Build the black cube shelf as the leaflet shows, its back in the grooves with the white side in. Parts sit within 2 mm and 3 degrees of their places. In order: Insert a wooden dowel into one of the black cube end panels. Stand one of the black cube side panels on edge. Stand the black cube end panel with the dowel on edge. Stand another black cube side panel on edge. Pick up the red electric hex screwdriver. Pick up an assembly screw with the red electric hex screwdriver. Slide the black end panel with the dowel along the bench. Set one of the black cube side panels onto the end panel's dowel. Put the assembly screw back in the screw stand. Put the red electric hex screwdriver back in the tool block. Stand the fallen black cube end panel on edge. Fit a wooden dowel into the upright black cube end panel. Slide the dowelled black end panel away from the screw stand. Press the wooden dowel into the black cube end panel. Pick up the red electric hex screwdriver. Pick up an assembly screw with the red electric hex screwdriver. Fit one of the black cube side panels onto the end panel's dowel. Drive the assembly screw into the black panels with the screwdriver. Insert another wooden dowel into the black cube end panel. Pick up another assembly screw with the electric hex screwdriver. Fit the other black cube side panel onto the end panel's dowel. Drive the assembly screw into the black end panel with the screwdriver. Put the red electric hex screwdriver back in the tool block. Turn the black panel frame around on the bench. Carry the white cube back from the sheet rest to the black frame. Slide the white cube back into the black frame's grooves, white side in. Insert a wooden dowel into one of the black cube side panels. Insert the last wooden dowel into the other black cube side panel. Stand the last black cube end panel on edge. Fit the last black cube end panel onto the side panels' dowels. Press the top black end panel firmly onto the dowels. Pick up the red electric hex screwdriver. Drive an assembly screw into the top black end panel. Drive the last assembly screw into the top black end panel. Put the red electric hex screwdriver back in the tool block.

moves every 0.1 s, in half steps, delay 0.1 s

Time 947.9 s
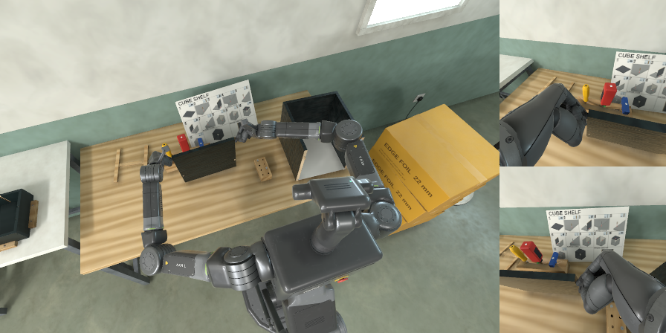C560 R481753435442579480485514598000t521543580i518544623m506543574r490540566l478539560e589701399 L406753408539582541576496436000t521456580i518454624m506457574r490460566l478461560e420735295

R479496519488498498500i500501501 L510494536490504497500
R481496511491498498500i500502501 L513494528493502497500
Ri499504501 Li501509496
R488498490i499503501 L517496511i501508497
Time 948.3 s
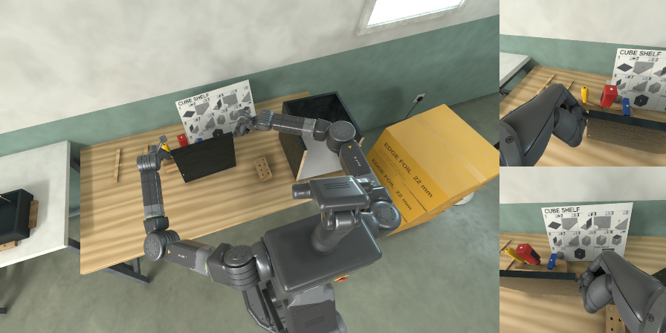C560 R479753441444579474486522597000t521544580i517547624m506543574r490540566l478539560e583702398 L405752413541584535576490436000t521456580i518455623m506457574r490460566l478461560e422733306

Ri499503501 Li500509496
Ri499503501 L524496509
Ri500501500 Li501508496
Li501509496
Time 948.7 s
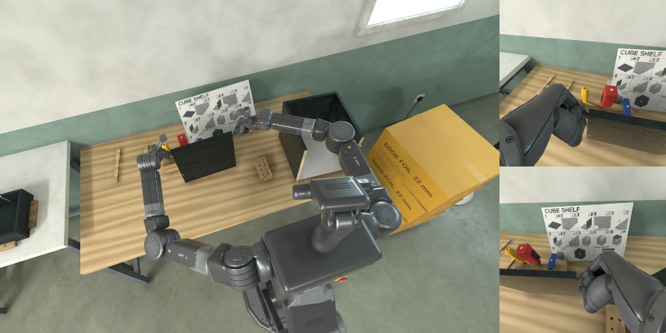C560 R478752441444579474486522597000t521544580i517550625m506543574r490540566l478539560e582702398 L404752414541584535576490436000t521456580i517453624m506457574r490460566l478461560e422733307

hold
Li501510496
Ri500499500
Ri500498500 Li502512495
Li502512495
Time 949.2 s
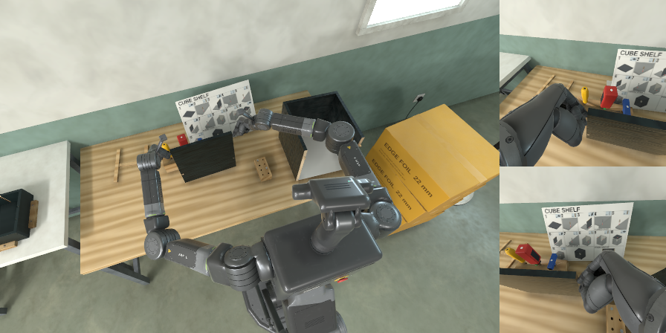C560 R478752441444579474486522597000t521544580i517551625m506543574r490540566l478539560e582702398 L405752414541584535576490436000t521456580i517450625m506457574r490460566l478461560e422733307

Ri500498499
Ri500498499 Li502513495
R496500489i500497499 L516498503
R503500493i501496499 L510498500
R509500495i501496499 L501498498
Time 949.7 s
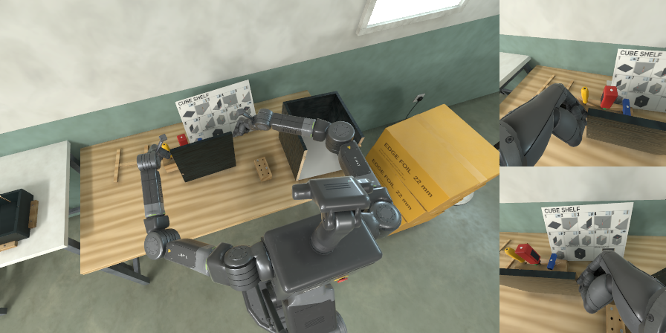C560 R478752441444579474486522597000t521544580i517549625m506543574r490540566l478539560e582702398 L405752414541584535576490436000t521456580i517451625m506457574r490460566l478461560e422733307

R514498498i500498499 L494496495
R520498504 L485496493i502509496
R528496507i500501500 L479496488i501505498
R526498506 L480498489i499497501
